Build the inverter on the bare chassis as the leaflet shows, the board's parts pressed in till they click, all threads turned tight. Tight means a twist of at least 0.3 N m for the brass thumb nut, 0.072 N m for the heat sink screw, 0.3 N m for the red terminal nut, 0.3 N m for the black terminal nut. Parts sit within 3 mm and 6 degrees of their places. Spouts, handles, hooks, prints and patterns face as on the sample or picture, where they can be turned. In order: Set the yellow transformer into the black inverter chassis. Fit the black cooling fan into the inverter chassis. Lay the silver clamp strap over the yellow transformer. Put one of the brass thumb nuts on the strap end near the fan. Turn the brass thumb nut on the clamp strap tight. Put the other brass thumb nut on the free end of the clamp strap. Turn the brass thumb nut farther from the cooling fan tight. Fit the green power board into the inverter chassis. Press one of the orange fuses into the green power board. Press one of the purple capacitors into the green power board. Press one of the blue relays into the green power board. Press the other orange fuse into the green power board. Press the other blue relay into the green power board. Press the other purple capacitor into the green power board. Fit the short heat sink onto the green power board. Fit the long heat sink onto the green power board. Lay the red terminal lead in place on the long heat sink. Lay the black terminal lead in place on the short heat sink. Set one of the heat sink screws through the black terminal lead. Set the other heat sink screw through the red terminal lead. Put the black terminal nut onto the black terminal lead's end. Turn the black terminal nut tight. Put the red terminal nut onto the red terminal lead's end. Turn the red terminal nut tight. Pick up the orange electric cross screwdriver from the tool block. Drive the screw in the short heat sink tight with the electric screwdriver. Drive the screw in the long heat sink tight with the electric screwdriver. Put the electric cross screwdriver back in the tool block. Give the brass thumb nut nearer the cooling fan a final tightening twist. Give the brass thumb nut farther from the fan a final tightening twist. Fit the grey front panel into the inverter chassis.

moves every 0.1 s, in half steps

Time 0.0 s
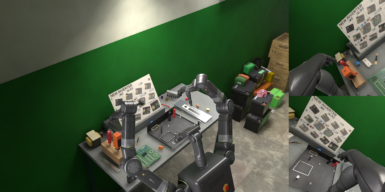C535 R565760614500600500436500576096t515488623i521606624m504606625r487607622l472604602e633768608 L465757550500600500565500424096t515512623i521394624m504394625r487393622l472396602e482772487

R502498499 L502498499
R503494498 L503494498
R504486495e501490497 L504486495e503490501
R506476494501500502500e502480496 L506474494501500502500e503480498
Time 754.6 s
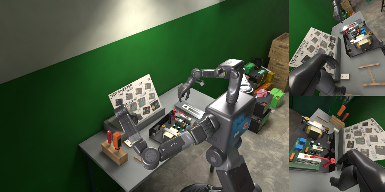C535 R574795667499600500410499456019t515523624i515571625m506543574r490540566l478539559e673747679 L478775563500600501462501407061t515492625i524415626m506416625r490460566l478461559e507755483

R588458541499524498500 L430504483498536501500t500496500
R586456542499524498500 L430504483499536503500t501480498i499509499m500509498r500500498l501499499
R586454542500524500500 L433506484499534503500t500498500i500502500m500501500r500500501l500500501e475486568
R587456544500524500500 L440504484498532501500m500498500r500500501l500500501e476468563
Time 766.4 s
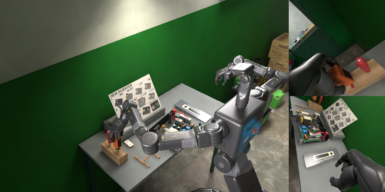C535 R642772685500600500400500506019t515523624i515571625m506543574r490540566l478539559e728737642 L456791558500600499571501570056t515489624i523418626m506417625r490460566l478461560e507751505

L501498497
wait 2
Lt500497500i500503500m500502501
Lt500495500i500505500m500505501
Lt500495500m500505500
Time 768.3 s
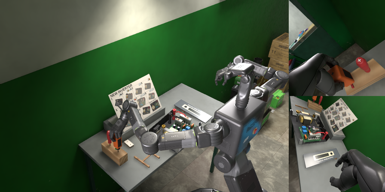C535 R642772685500600500400500506019t515523624i515571625m506543574r490540566l478539559e728737642 L456791558500600499571501570035t515479624i524429625m506429625r491460560l479461554e507751505

L499474498
L499452498r500499498l500499498e497474502
L500436500
L502428499e496460505
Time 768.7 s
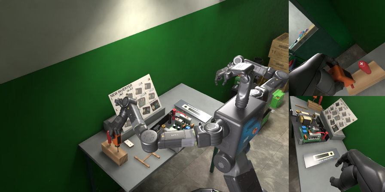C535 R642772685500600500400500506019t515523624i515571625m506543574r490540566l478539559e728736642 L455785558500600499571501570035t515479624i524429625m506429625r491459558l479460552e506747506

L502430499r499499499l500499499e496452505
L504434502e497446507
L516446521500506500500e499452510
Re502502499 L530458543500514500500r500499499l500499499e501460521
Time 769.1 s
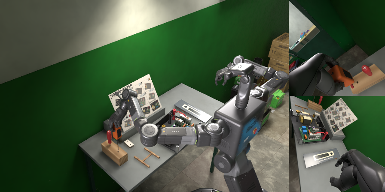C535 R642772685500600500400500506019t515523624i515571625m506543574r490540566l478539559e728737642 L457770560500600499572501569035t515479624i524429625m506429625r490458557l478459551e506737507

L545472566500520500500e502464532
L557482582500524500500e504458540
L565488587500528500500e507452541
L569490582502528499500e510450541
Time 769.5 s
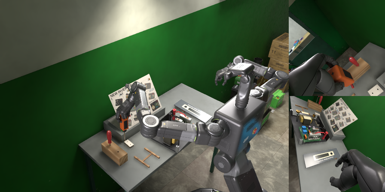C535 R642773685500600500400500506019t515523624i515571625m506543574r490540566l478539559e728737642 L466767574500600498581501558035t515479624i524429625m506429625r490458556l478458550e507728515

L571486578502526499500e514444541
L576490575502526499500e518444543
L578490569502528499500e518454543
L580488565501528497500e516470544
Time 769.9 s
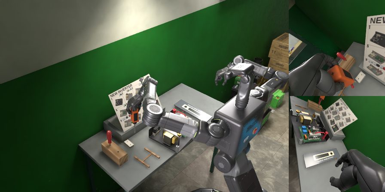C535 R642773686500600500400500506019t515523624i515571625m506543574r490540566l478539559e728737642 L482765592500600499592501540035t515479624i524429625m506429625r490458556l478458550e510717524

L583488563500526500500e516482547
L586490564502526499500e517486549
L587490561502528499500e524474549
L587488558502528499500e529468548
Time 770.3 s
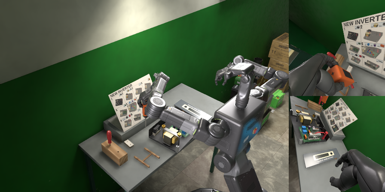C535 R642773686500600500400500506019t515523624i515571625m506543574r490540566l478539559e728737642 L503763608500600499598500518035t515479624i524429625m506429625r490458556l478458550e514712534

L588488553500526500500e527480549
L590488552501526497500e526490552
L592490550501526497500e530488550
L592490548502526499500
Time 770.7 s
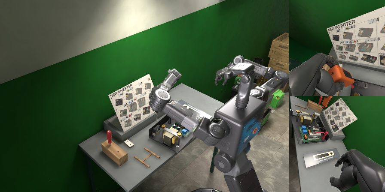C535 R643773686500600500400500506019t515523624i515571625m506543574r490540566l478539559e728737642 L523762620501600499600499498035t515479624i524429625m506429625r490458556l478458550e520709545

L596488543502526499500
L599490539500526500500
L601490535500524500500
L599492532502524499500e542490547
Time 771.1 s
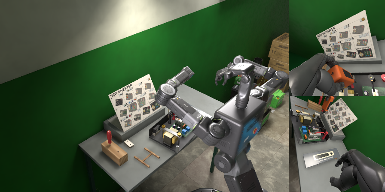C535 R643773686500600500400500506019t515523624i515571625m506543574r490540566l478539559e728737642 L544760629500600499598499480035t515479624i524429625m506429625r490458556l478458550e528707556

L594498528501522497500e541492542
L581508522501520497500e538500540
L550522511
L518530503500504500500
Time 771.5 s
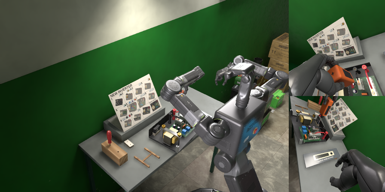C535 R643773686500600500400500506019t515523624i515571625m506543574r490540566l478539559e728737642 L561763635501600499594498466035t515479624i524429625m506429625r490458556l478458550e535707564

L501522497
hold
L498496497502500499500
hold
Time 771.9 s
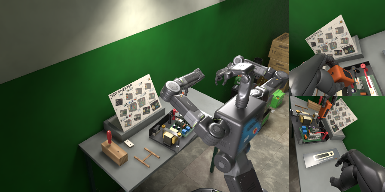C535 R642772685500600500400500505019t515523624i515571625m506543574r490540566l478539559e728737642 L561766635501600499594498466035t515479624i524429625m506429625r490458556l478458550e535709564

hold
L500502496502500499500
L497506495
L497504495502500499500
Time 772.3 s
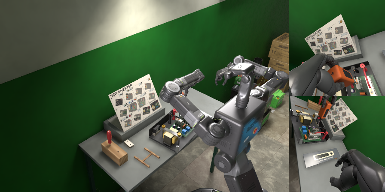C535 R643773686500600500400500506019t515523624i515571625m506543574r490540566l478539559e728737642 L561767635502600500594498466035t515479624i524429625m506429625r490458556l478458550e534710564

hold
L500496496
hold
hold
L501498497
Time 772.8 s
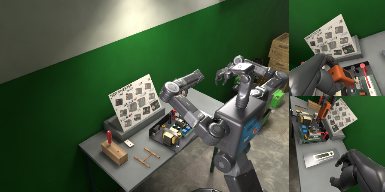C535 R643773686500600500400500506019t515523624i515571625m506543574r490540566l478539559e728737642 L561767634502600500594498466035t515479624i524429625m506429625r490458556l478458550e534710564

L500502496
L500504496
L498504497
L501504497
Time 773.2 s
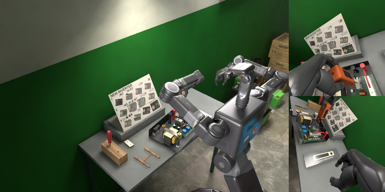C535 R643772686500600500400500506019t515523624i515571625m506543574r490540566l478539559e728737642 L561768634502600500594498466035t515479624i524429625m506429625r490458556l478458550e534710564

L501496497
hold
hold
hold
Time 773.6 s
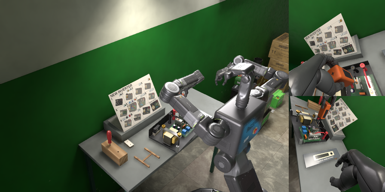C535 R643773686500600500400500506019t515523624i515571625m506543574r490540566l478539559e728737642 L561768634502600500594498466035t515479624i524429625m506429625r490458556l478458550e534711564

hold
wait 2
L500500496
L500506496
L501510497500502500500
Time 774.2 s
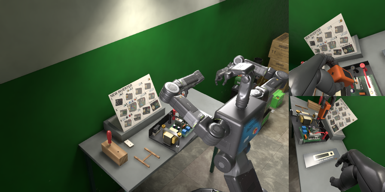C535 R643772685500600500400500506019t515523624i515571625m506543574r490540566l478539559e728737642 L561768634502600501594498466035t515479624i524429625m506429625r490458556l478458550e533711564

L501512497
hold
hold
L498512497499502498500
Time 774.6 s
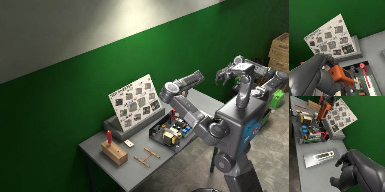C535 R643772685500600500400500506019t515523624i515571625m506543574r490540566l478539559e728737642 L561769634502600501594499465035t516479624i524429625m506429625r490458556l478458550e533711564

hold
L498510497498502501500
L499510498498502501500
hold
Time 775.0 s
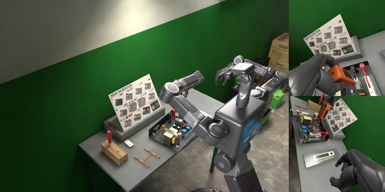C535 R643772685500600500400500506019t515523624i515571625m506543574r490540566l478539559e728737642 L561769634502600501593499464035t516479624i524429625m506429625r490458556l478458550e533711564

L499512498499502498500
hold
L500510496
L500510496498504501500
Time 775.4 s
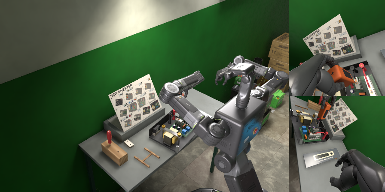C535 R643772685500600500400500506019t515523624i515571625m506543574r490540566l478539559e728737642 L561769634502600501593498463035t516479624i524429625m506429625r490458556l478458550e533711564

hold
hold
L498512497
L498510497499502498500
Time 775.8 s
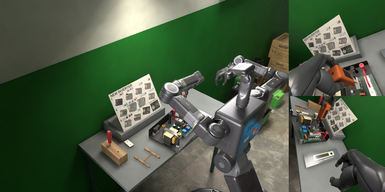C535 R643772685500600500400500506019t515523624i515571625m506543574r490540566l478539559e728737642 L561769634502600501593499462035t516479624i524429625m506429625r490458556l478458550e533711563

hold
L499512498
L499512498498502501500
hold
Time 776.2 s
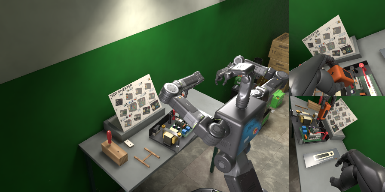C535 R643772685500600500400500506019t515523624i515571625m506543574r490540566l478539559e728737642 L561769634502600501592499461035t516479624i524429625m506429625r490458556l478458550e532711563

L501510497499502498500
L498510497499502498500
L498510497
L498510497500502500500
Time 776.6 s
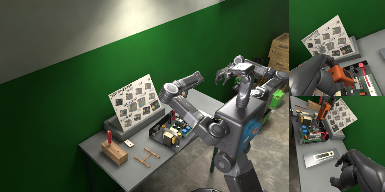C535 R643772685500600500400500506019t515523624i515571625m506543574r490540566l478539559e728737642 L561769634502600501592499460035t516479624i524429625m506429625r490458556l478458550e532711563

hold
L499512498497502499500
L499512498497502499500
hold
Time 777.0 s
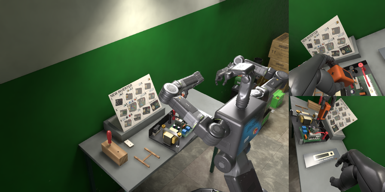C535 R643772685500600500400500506019t515523624i515571625m506543574r490540566l478539559e728737642 L561769634502600501591498459035t516479624i524429625m506429625r490458556l478458550e532712563

L498510497500502500500
hold
L498512497
L498510497497502499500
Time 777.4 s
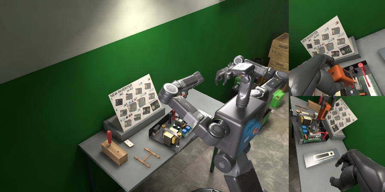C535 R643772685500600500400500506019t515523624i515571625m506543574r490540566l478539559e728737642 L561769634502600501591499458035t516479624i524429625m506429625r490458556l478458550e532712563

hold
L498512497
L499510498500502500500
hold
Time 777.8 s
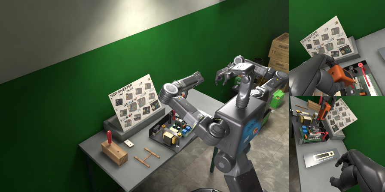C535 R643772685500600500400500506019t515523624i515571625m506543574r490540566l478539559e728737642 L561770634502600501591499458035t516479624i524429625m506429625r490458556l478458550e532712563

hold
L498510497497504499500
L498512497t502454479m499521492r500499500
L498512497500502500500
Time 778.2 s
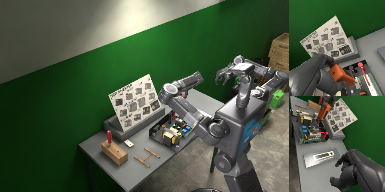C535 R643772685500600500400500506019t515523624i515571625m506543574r490540566l478539559e728737642 L561770634502600501590498457034t523480624i522429625m505432624r490457556l478458550e531712562

L497498499500500500500t497454479m500518493
hold
Lt492454479i499526492m501516493
Lt490454479
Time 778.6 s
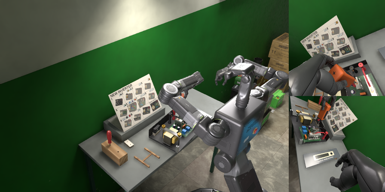C535 R643772685500600500400500506019t515523624i515571625m506543574r490540566l478539559e728737642 L561770634502600500591498458034t525480624i522428625m506433625r490457556l478458550e532712563

hold
Lt490454479
L499498498
hold
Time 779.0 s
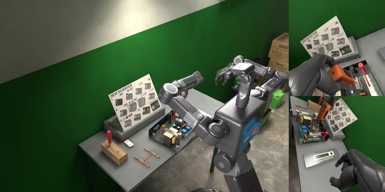C535 R643772686500600500400500506019t515523624i515571625m506543574r490540566l478539559e728737642 L561769635502600500591498458035t517479624i523428626m506429625r490457556l478458550e532712563

Lt495455480i498526492m499521492
L500496496
hold
Lm500523490
hold
L500498496500500500500
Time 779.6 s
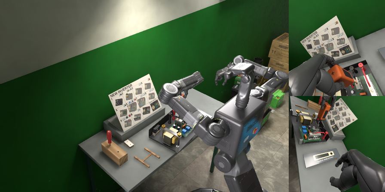C535 R642772686500600500400500506019t515523624i515571625m506543574r490540566l478539559e728737642 L561769634502600500591499458035t515479624i524428626m506429626r490457556l478458550e532712563

L501498497500490500500
L501498497499480498500
L501498497499476498500
L501498497500480500500
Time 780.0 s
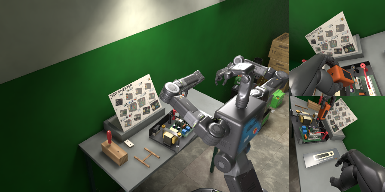C535 R643773686500600500400500506019t515523624i515571625m506543574r490540566l478539559e728737642 L561770635502600500596498472035t510479624i524430626m507428626r490457556l478458550e534712565

L500496496500490500500
L500496496t506456481i497523493
hold
hold
L501496497501498497500t508455481
